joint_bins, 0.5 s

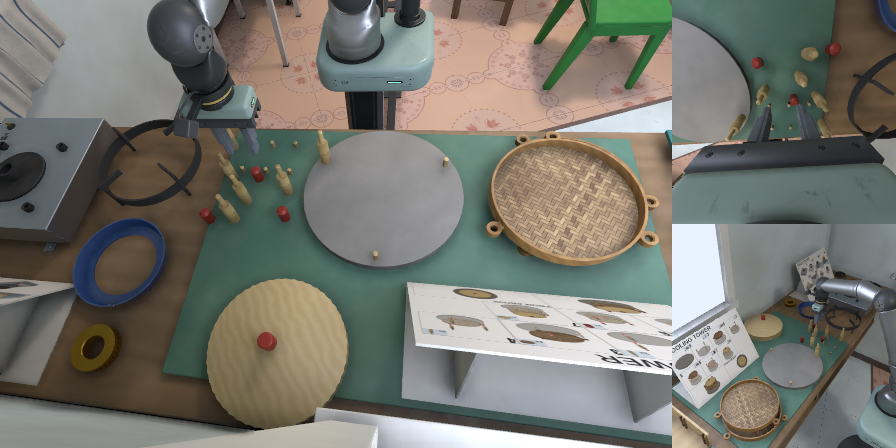R joints 8 24 -11 87 5 70 -20, 555 -149 169, 0 0 -100, 0 -100 0, 36. Torso joints 485. Camera 954 124 668, -45 -15 -88, -11 99 -11

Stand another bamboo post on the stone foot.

139 149 128 115 133 120 116 83 128
